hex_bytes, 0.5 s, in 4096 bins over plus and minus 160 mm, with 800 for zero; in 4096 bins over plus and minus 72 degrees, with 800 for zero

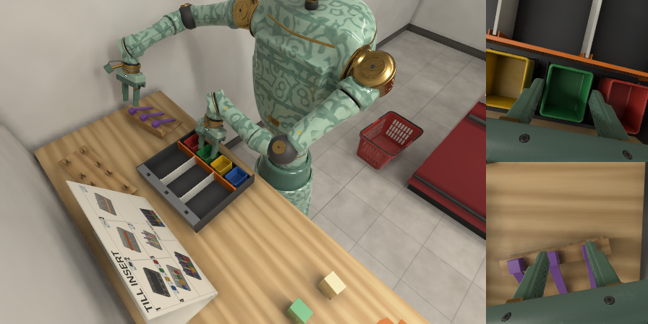R -442 723 867, -21 92 -32, -83 0 55, 48. L -125 804 676, -23 94 -24, -73 -1 69, 60. Base. Camera 857, 1 79 61, 100 -2 0

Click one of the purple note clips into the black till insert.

6239838998008008008F99B8489524803802801736800800800
